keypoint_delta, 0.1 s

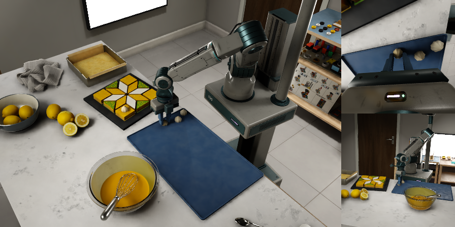R -19 976 1037, 0 100 0, 86 0 51, 24. Base. Camera 1004, 0 67 74, 100 -1 0

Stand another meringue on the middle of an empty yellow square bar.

R500490500504500502496500497 B500500500
